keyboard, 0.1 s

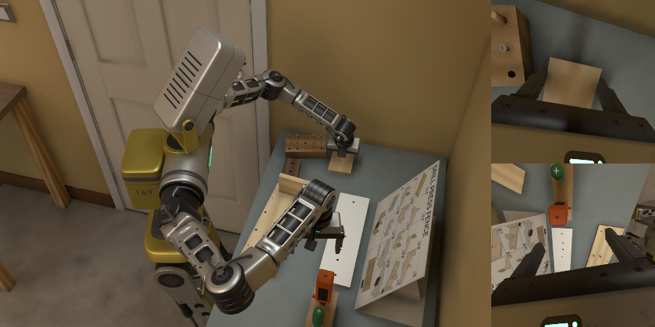R 115 1129 766, 0 100 0, -100 0 4, 104. L 287 1426 1376, 9 94 33, 96 0 -28, 82. Base. Camera 1445, -4 73 69, 100 5 0

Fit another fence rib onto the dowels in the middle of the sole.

R> d6 r6 w1 i3 e1 l1 L> r10 x10
